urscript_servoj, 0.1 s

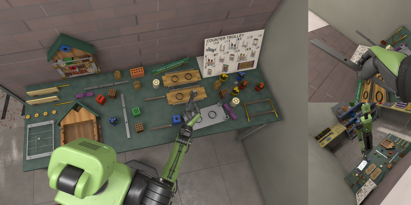R joints 2 5 77 13 95, 600 -177 262, 80 60 2, 60 -80 2, 12, tips 15 33 124, 22 60 126, 5 60 125, -10 36 60. Torso joints 880. Base. Camera 99 -164 1381, 35 15 -92, 38 -92 -1
servoj([0.0297, 0.0944, 1.3430, 0.2268, 1.6596])
rq_move(224)
set_thumb([0.015, 0.033, 0.124])
set_index([0.022, 0.060, 0.126])
set_middle([0.005, 0.060, 0.125])
set_ring([-0.010, 0.036, 0.060])
set_torso([0.880])
set_base([0.000, 0.000, 0.0000])

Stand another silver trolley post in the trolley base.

servoj([0.0313, 0.0955, 1.3358, 0.2317, 1.6607])
rq_move(254)
set_thumb([0.020, 0.071, 0.104])
set_index([0.020, 0.039, 0.117])
set_middle([0.005, 0.042, 0.115])
set_base([0.000, 0.000, -0.0001])
